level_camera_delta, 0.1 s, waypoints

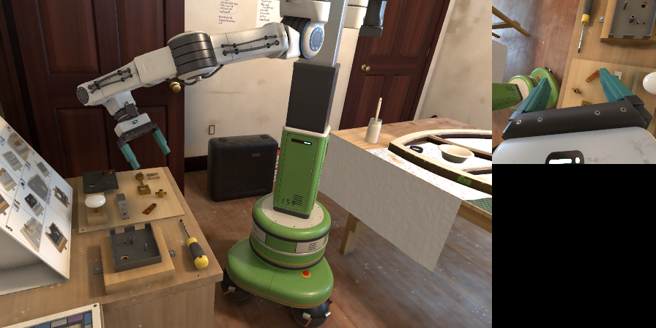R -245 433 901, 55 78 -31, -68 19 -71, 94. Base. Camera 592, 4 43 90, 100 -8 0

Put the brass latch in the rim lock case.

R470489536489519503500 B500500500
